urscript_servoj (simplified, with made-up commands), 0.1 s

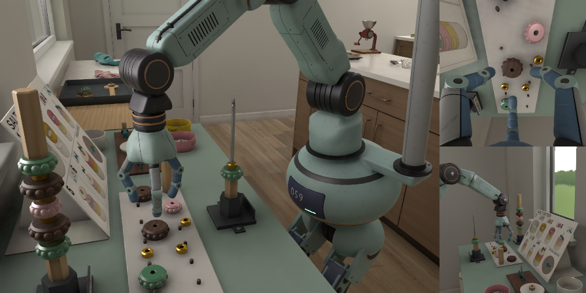R joints -7 28 86 -1 57 -126, 530 67 91, 0 0 -100, -69 73 0, 68, tips 0 -42 147, 37 21 147, -36 21 146. Torso joints 234. Camera 765 679 460, -49 -79 -37, -85 53 1
servoj([-0.1220, 0.4911, 1.4948, -0.0193, 0.9894, -2.1979])
rq_move(132)
set_thumb([0.000, -0.042, 0.147])
set_index([0.037, 0.021, 0.147])
set_middle([-0.036, 0.021, 0.146])
set_torso([0.234])

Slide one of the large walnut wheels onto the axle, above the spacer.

servoj([-0.1208, 0.5169, 1.4992, -0.0206, 0.9530, -2.2241])
set_thumb([0.000, -0.042, 0.146])
set_index([0.037, 0.022, 0.147])
set_middle([-0.036, 0.020, 0.146])
